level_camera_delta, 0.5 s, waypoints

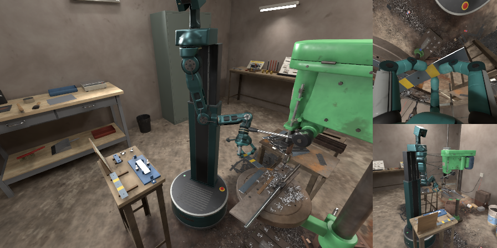R 345 705 854, 16 98 -12, 67 -2 74, 29, tips 0 -26 137, 15 9 134, -22 12 137. Base. Camera 1503, -2 47 88, 100 4 0

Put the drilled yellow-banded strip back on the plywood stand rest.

R387534429502587477485t500505498i501499500m504494496 B500500500
